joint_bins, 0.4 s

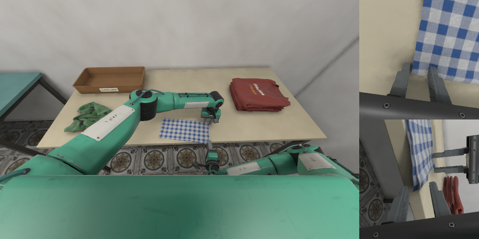R joints 39 40 -114 116 -47 -97 24, 419 -177 805, 97 -6 -25, 25 0 97, 32. L joints 72 -13 -103 53 81 -74 -118, 569 -186 819, -3 1 -100, 13 99 0, 28. Torso joints 706. Base. Head 0 55. Camera 128 -2 1486, 57 0 -82, 0 -100 0

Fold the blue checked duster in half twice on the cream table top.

129 128 130 126 129 130 128 75 126 127 128 125 127 129 126 66 128 128 128 128 128 128
